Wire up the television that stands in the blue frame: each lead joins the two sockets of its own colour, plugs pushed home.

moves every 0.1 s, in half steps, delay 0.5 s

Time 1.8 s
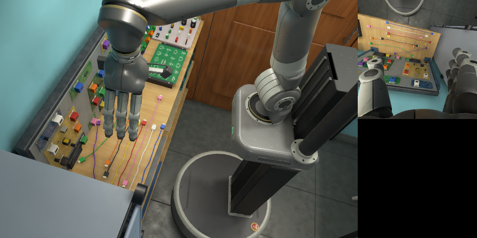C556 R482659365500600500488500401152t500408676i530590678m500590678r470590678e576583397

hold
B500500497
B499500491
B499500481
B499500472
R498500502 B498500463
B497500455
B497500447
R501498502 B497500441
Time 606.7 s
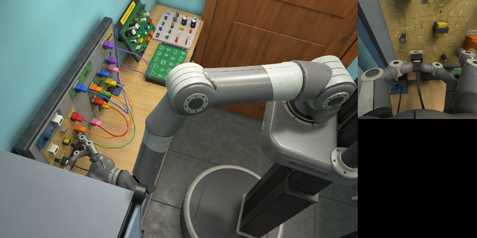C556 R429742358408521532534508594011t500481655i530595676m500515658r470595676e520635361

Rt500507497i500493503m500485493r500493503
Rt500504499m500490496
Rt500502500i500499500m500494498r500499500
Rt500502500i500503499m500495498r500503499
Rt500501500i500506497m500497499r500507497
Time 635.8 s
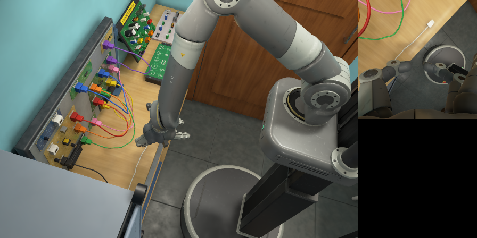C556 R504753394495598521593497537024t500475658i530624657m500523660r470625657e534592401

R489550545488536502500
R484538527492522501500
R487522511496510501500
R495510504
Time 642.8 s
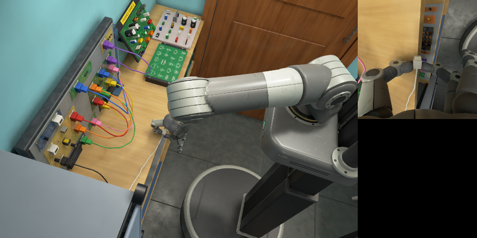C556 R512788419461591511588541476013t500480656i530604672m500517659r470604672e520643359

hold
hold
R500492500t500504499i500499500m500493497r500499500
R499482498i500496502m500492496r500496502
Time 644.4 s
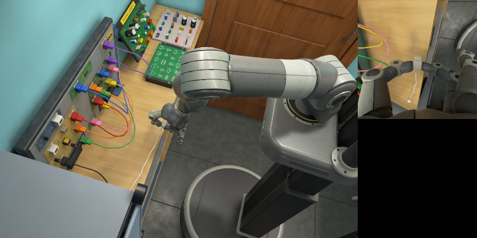C556 R510764415465593512591537480013t500480657i530596676m500517660r470596676e526612355

R458428437522474490500
R454430434523472492500e541452525
R454438432523472494500e530474493
R453448430524472496500
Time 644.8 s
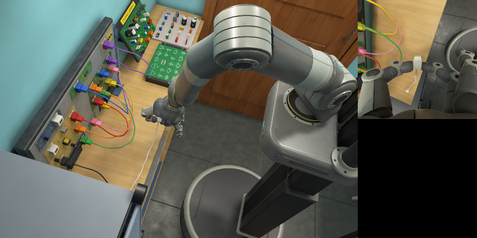C556 R505744408475595518596526494013t500480657i530595676m500517660r470596676e539587356

R448454434523470498500
R443458438523470500500
R438460440524470502500
R435466439525468504500
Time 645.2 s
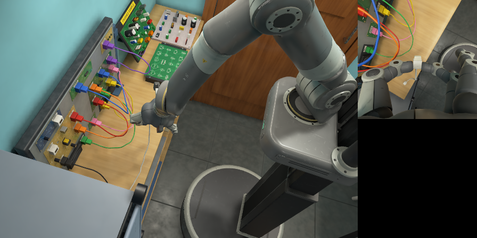C556 R495726394478593530597516519013t500480657i530595676m500517660r470595676e550572364

R434472448522468507500
R435476462518470508500
R436480477514472508500
R432486489512472509500
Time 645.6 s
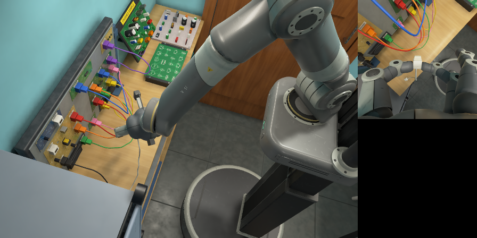C556 R484715379472587541590508543013t500480657i530595676m500517660r470595676e554570358

R426490495510474509500
R421492499508474510500
R420492504506474511500
R428494507505478509500
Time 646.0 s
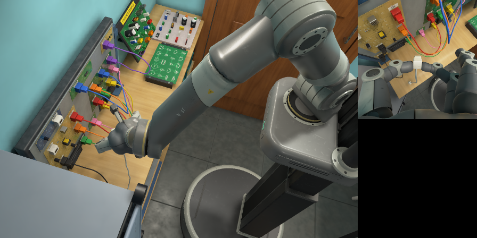C556 R469708368459578547577502564013t500480657i530595676m500517660r470595676e553573350

R441494507505482507500
R457496505502486506500
R474498505
hold
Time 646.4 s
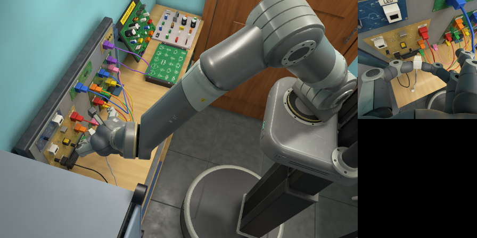C556 R454705366447572544564500577013t500480657i530595676m500517660r470595676e550578348

R501500502500498500500
hold
R500498500
hold
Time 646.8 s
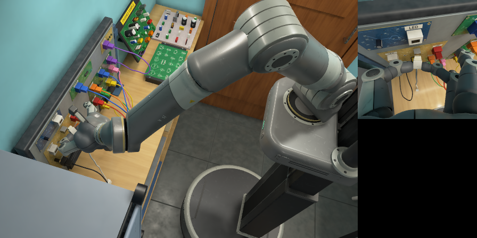C556 R438703366436567537550500587013t500480657i530595676m500517660r470595676e546582349

hold
hold
hold
R503496501500494500500
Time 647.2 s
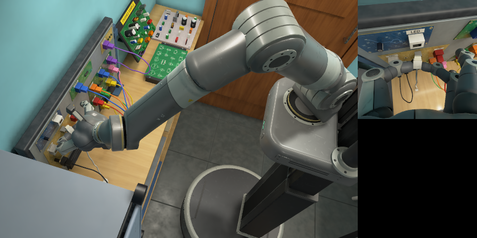C556 R437703367435567536549500587013t500480657i530595676m500517660r470595676e546582349

R503494501500490500500
R493498505
R479502508
R470502507
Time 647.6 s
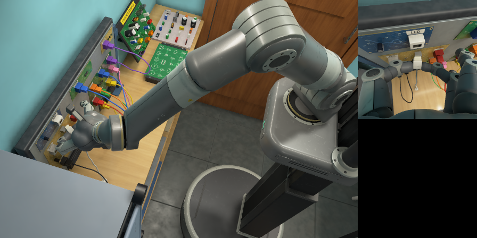C556 R437703367435567536549500587013t500480657i530595676m500517660r470595676e546582349

R475498507500498500500
R485492505
R496488501
R504488499
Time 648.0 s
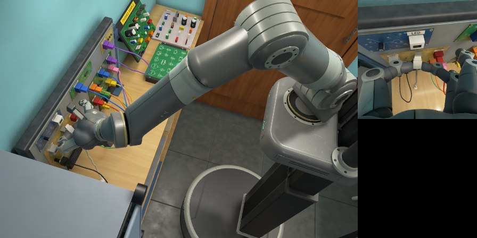C556 R437703367434567534545500589013t500480657i530595676m500517660r470595676e546581350

R508490497500498500500
R509492497
R511490496500498500500
R509488497500498500500
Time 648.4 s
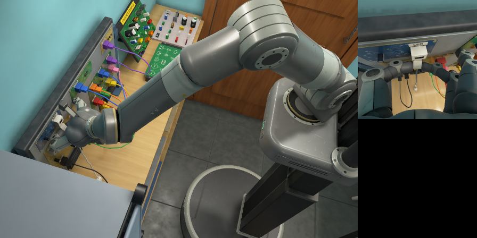C556 R432703369434567533545500590013t500480657i530595676m500517660r470595676e544583351

R506488500500498500500
R503490501500498500500
R499488503500498500500
R499486503500498500500
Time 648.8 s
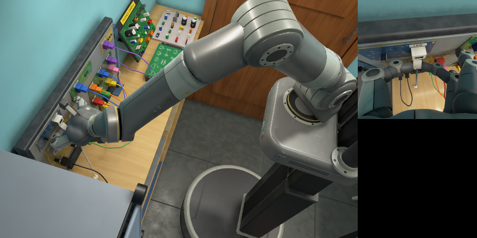C556 R433700368433567533544500590013t500480657i530596676m500517660r470595676e545581352

R501490502501498502500
R501494502506498511500
R501496502509498520500
R500498500511500526500
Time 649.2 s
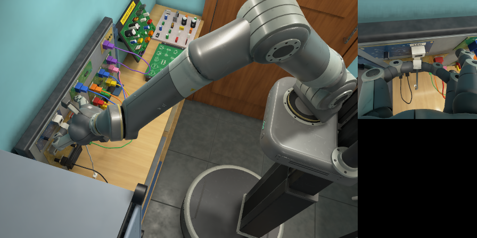C556 R434698368433567532543500590013t500480657i530596676m500517660r470595676e547579352

R498498501513500529500
R501500502514498531500
R498500501512498534500m500493498r500499500
R500500500512498534500
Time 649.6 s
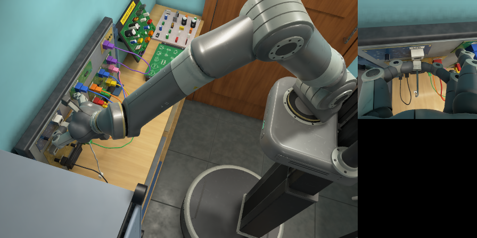C556 R434696368431565531541500591013t500480657i530596676m500517660r470595676e548578351

R500500500515498535500
R504502499512498527500
R510504498
R510502498501500504500
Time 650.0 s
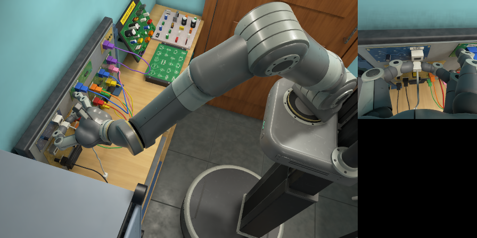C556 R433695368418545536540499592013t500480657i530595676m500517660r470595676e546583346

R507502502
R503502501
hold
hold
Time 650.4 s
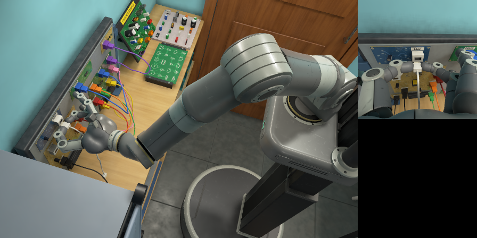C556 R433695368410521537538500592013t500480657i530595676m500517661r470594676e542593339

R509496501t500506497i500502499m500489494r500503499e510498505
R513492500500496500500t500513493i500505498m500479487r500506497e514490508
R511484500500492500500t500520488m500469478r500505498
R506480504500490500500t500520487i500501500m500468477r500501500
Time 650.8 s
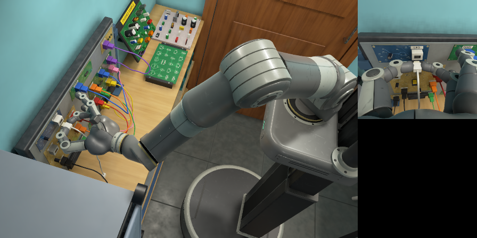C556 R435695368409519537538500592013t500480657i530595676m500517661r470594676e542594338

R504488505t500521487i500497501m500468478r500498501
R501496502r500496502
Ri500497501
Ri500498501r500498501
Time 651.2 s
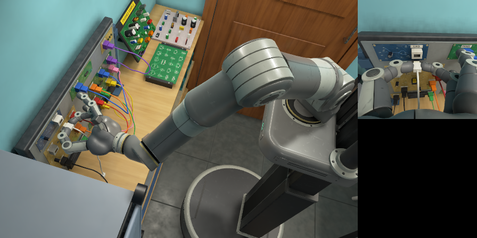C556 R436695368409519536537500593012t500481657i530597675m500516660r470597675e544593339

hold
hold
R496500501500498500500
R492500501499498498500
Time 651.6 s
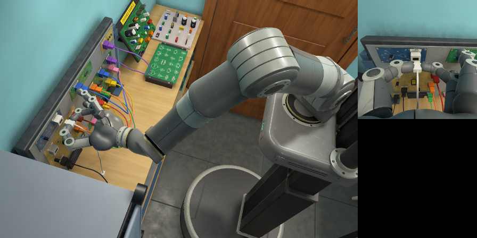C556 R437692368407519532533500595011t500482657i530597675m500516660r470597675e545590341

R491500503497498499500
R491500503
R492500503500498500500
R494500502
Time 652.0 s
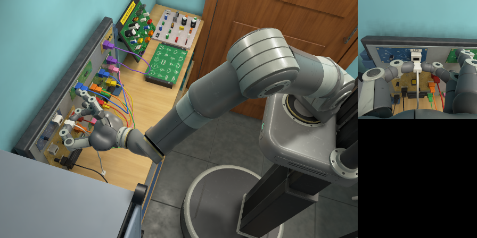C556 R437692368407519532533500594011t500482657i530595676m500516660r470596676e545590341

hold
hold
R498500501
hold
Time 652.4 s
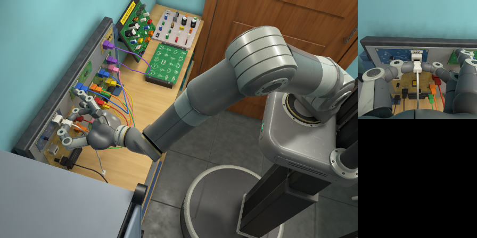C556 R435692368407520530531501595011t500482657i530595676m500516660r470596676e544590342

hold
hold
hold
hold
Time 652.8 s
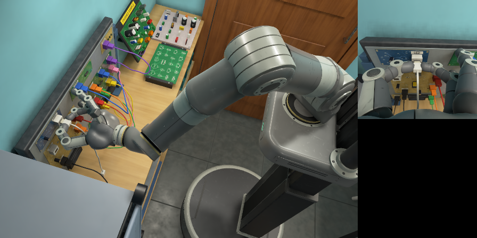C556 R434692369407520530531500595011t500482657i530595676m500516660r470596676e544591342

hold
hold
hold
hold
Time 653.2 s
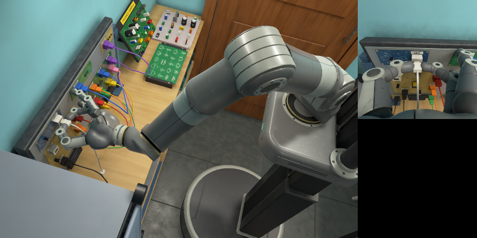C556 R434692369407520530531500595011t500482657i530595676m500516660r470596676e544591343

hold
R494502502
R491502503
R489500504
R486502507
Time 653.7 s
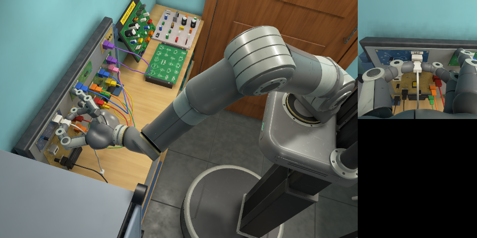C556 R434692369407520530531500595011t500482657i530595676m500516660r470596676e544591343

R484502508
R480500509
R478500510
R476500511
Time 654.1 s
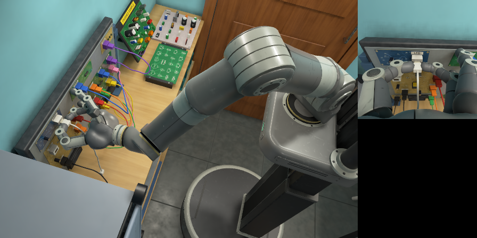C556 R434692369407520530531500595011t500482657i530595676m500516660r470596676e543591343

R477502513t500520488m500467477r500499500
R475502513
R471502515
R468500518
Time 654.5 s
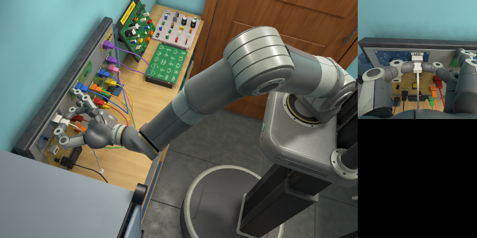C556 R433692369407520530530500595011t500482656i530595676m500516660r470596676e543591343

hold
R472500517
R482500509
R492500503
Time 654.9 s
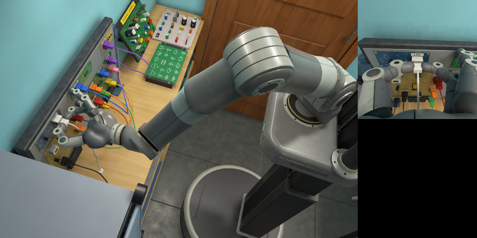C556 R432692369406520530530500595011t500482656i530595676m500517659r470595676e542592343

R494500502
hold
R493502505
hold
R498502501500500500500
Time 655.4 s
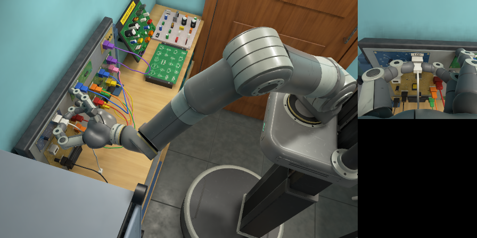C556 R432692369406519530530500595011t500482656i530595676m500517659r470594676e542592343

hold
hold
hold
R500500500
hold
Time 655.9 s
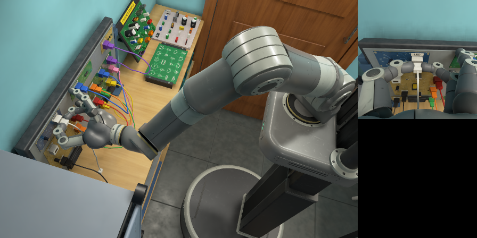C556 R432692369407519530530500595011t500482656i530595676m500516659r470594676e543591343

hold
hold
Rt500519489m500468479
Rt500509495m500483491
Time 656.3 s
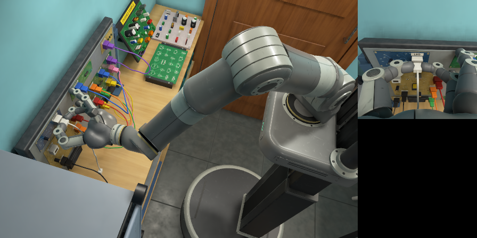C556 R432692369406519530530500595011t500482656i530595676m500516659r470595676e543591343

Rt500499500m500499500
Rt500498500m500501500
Rt500497500m500502500
Rt500497500m500502500
hold
Rm500501500
hold
R500500500501500502500
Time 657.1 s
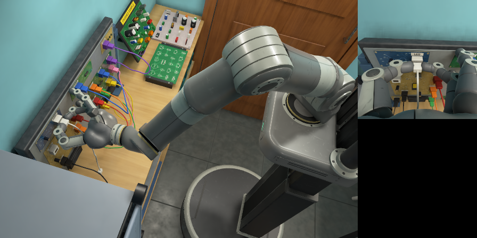C556 R433692369407519530530500595014t500480657i530595676m500518660r470595676e543591343

R503502501501502504500
R508502499502502506500
R513500495503500508500i500511494m500501500r500511494
R514500497503500509500i500517491r500520489
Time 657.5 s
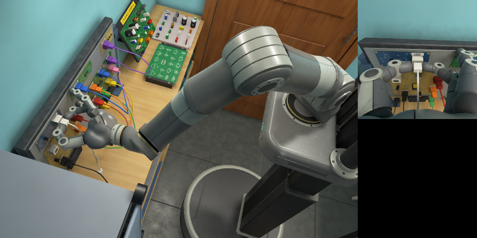C556 R432692369406519530530500595019t500478657i530595676m500520660r470595676e543591343

R514502497503500509500i500517490r500519489
R510502498t500499501i500514491r500515491
Ri500512491r500510493
Ri500510492r500508494
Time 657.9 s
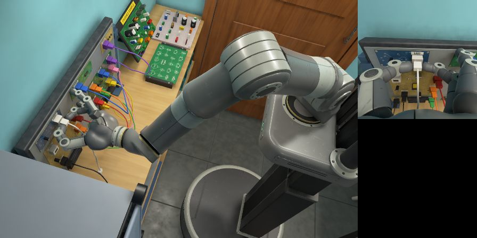C556 R434692368406516531531500595019t500478657i530595676m500520660r470595676e543593342

Ri500507494r500505495
Rt500501500i500505496m500499500r500505496
Rt500505500m500495500
hold
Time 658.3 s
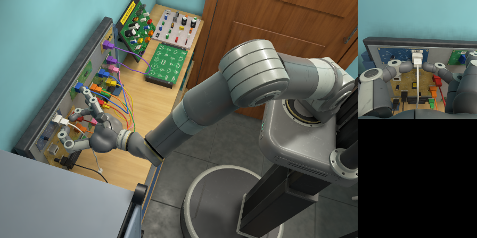C556 R436693368405511531531500595020t500477657i530613666m500521660r470615665e542595339

Rm500495500
Rt500503500m500499500
Rt500503498i500499501m500492496r500498502
R500500500t500511493i500496503m500480488r500495504
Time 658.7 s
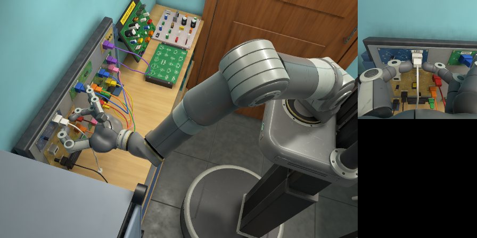C556 R436692368405511531531500595021t500477658i530623658m500521660r470623659e542595339

Rt500509494i500494506m500482489r500493506
Rt500509495i500494505m500484492r500494505
R495498504i500492506r500492506
R489498506i500492506m500483491
R486498509t500510494r500495504
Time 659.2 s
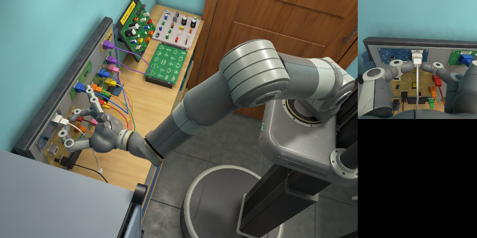C556 R436692368405511531531500595013t500481658i530625657m500517660r470625657e542595339

R483498511t500511494i500494504m500482490r500495503
R480498509
R479498512501502502500i500496502m500480489
R477498513t500512494i500496502m500479489r500496502
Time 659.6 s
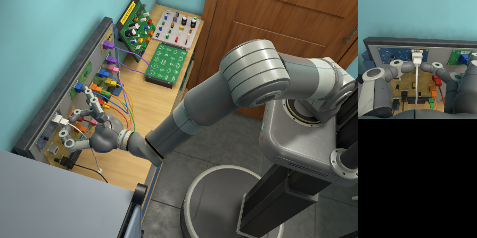C556 R436692368405511531531500595011t500481657i530617663m500515659r470617663e542595339

R474498516
R472498517i500498501m500478488r500496502
hold
R479498512t500514494i500498501m500477488r500498502
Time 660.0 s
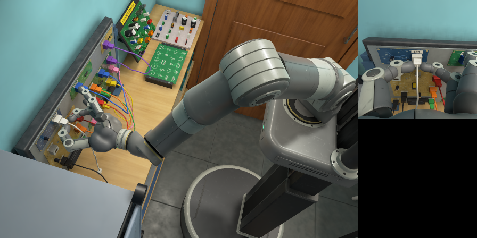C556 R436692368405511530531500595011t500482656i530609669m500516659r470609668e542595340

R486498507
R489500504t500515493i500498502m500476487r500498501
hold
R487500505500500500500t500516492i500497502m500475485r500498501
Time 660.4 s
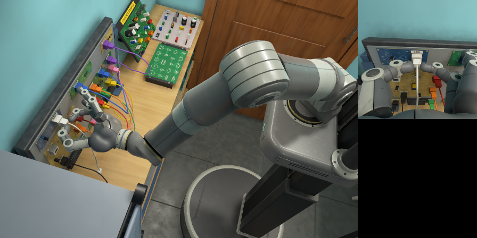C556 R435692368405510531531500595011t500481656i530606670m500516658r470606670e541596340

hold
R496502501m500473484r500498501
Rt500516491i500498501m500473483r500497501
Rt500517490m500472482r500497501
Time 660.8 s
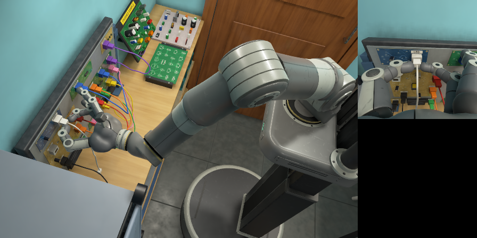C556 R435692368405510531531500595011t500481656i530604672m500516659r470603672e542596339

hold
Rt500518490i500498501m500471481r500499501
R498500501t500518489i500497501m500470480r500499501
hold
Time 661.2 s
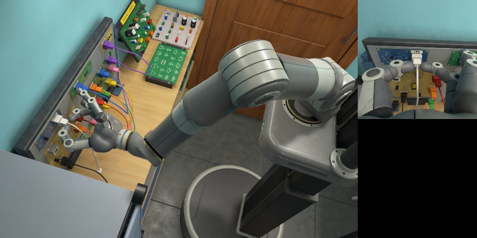C556 R436692368405510531531500595011t500482657i530601673m500516659r470602673e542596339

Rt500519488i500498501m500469478r500498501
hold
R500500500i500498501m500468477r500497501
hold
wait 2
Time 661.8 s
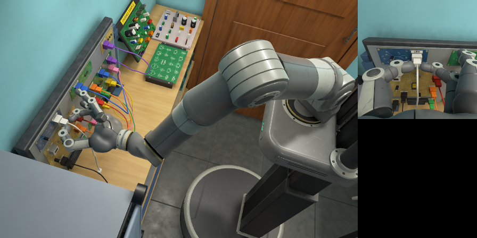C556 R436692368405510531531500595011t500482657i530598675m500516660r470599674e542596339

Rt500515490m500474483r500499500
Rt500505497m500490495r500500501
Rt500499500m500501500r500501500
Rt500498500m500502500
Rt500496500m500504500
Rt500495500m500505500
Rt500493500i500514492m500509500r500514492
Ri500519489m500507500r500518489
Ri500520488m500504500r500519488
Rt500498501i500516488r500517488
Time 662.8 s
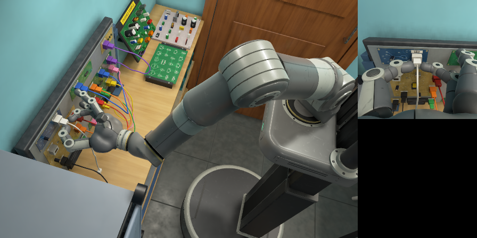C556 R436692368405510531531500595012t500481657i530596676m500517660r470596676e542596339

Ri500511492r500512491
R504494499495502498500i500507494
R509490495492502496500i500504497r500504497
R525486487492502495500
